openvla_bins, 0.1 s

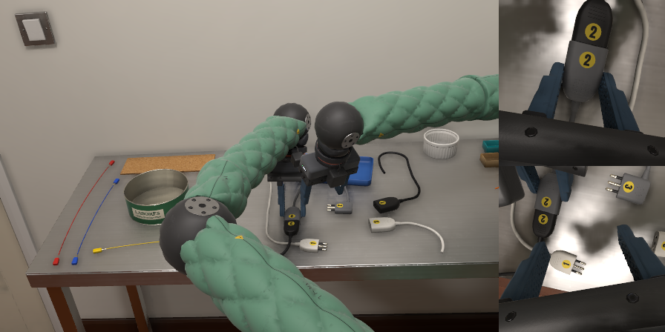R 156 58 1128, -4 64 77, 94 -24 25, 71. L 102 105 1231, 3 99 14, -99 0 16, 37. Camera 1564, -9 -85 -53

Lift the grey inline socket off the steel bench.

128 128 128 128 128 128 165 129 122 125 127 124 125 50
